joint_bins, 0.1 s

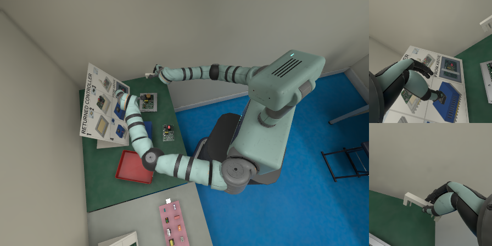R joints 56 25 -37 78 143 111 -108, 659 -186 131, 45 10 -89, 44 -89 12, 9, tips 12 30 105, 18 52 107, 2 51 108. L joints 83 34 -69 62 69 -50 46, 709 74 183, 23 -3 -97, -90 38 -22, 45, tips 13 -10 104, 18 -68 105, 4 -68 105. Torso joints 262. Base. Camera 230 348 1005, 12 -34 -93, -90 -43 3

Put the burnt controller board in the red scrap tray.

128 128 128 128 127 128 128 0 128 128 128 128 128 128 128 128 128 130 122 127 123 130 131 111 144 128 128 128 128 128 128 128 128 128 128 128 128 128
